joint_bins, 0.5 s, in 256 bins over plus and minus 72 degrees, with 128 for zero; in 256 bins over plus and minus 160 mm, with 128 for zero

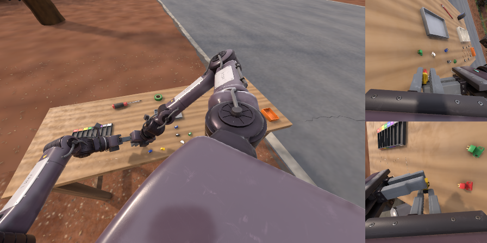R joints 82 74 -122 122 -10 -22 -27, 464 -200 855, 57 36 -74, -43 -64 -63, 10. L joints 67 -7 -88 37 -53 36 -101, 493 -217 868, -30 -78 -55, -70 -20 68, 14. Torso joints 742. Camera 93 -68 1446, 30 -53 -79, -87 -50 0

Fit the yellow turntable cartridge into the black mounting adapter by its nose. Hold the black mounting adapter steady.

128 128 128 128 128 128 128 0 129 126 127 126 128 130 128 0 128
